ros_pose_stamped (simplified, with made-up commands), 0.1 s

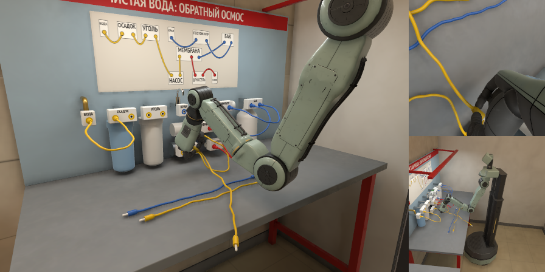R 614 -92 99, 35 -72 -60, 31 69 -66, 1, tips 22 41 128, 24 68 131, 8 54 76, -13 52 68. Base. Camera -41 609 396, 64 -73 -24, -76 -65 -1
pose: {position: {x: 0.6136, y: -0.0921, z: 0.0990}, orientation: {x: 0.073, y: 0.890, z: -0.388, w: 0.227}}
gripper: {position: 0.0012}
thumb: {thumb_x: 0.0225, thumb_y: 0.0408, thumb_z: 0.1283}
index: {index_x: 0.0243, index_y: 0.0681, index_z: 0.1310}
middle: {middle_x: 0.0083, middle_y: 0.0541, middle_z: 0.0756}
ring: {ring_x: -0.0134, ring_y: 0.0521, ring_z: 0.0677}
base: {forward: 0.0000, left: 0.0000, turn_left: 0.000}

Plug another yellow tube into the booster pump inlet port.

pose: {position: {x: 0.6447, y: -0.0983, z: 0.0632}, orientation: {x: 0.024, y: 0.882, z: -0.426, w: 0.200}}
gripper: {position: 0.0003}
thumb: {thumb_x: 0.0247, thumb_y: 0.0535, thumb_z: 0.1220}
index: {index_x: 0.0268, index_y: 0.0548, index_z: 0.1232}
middle: {middle_x: 0.0083, middle_y: 0.0543, middle_z: 0.0757}
ring: {ring_x: -0.0133, ring_y: 0.0514, ring_z: 0.0677}
base: {forward: 0.0001, left: 0.0000, turn_left: 0.000}
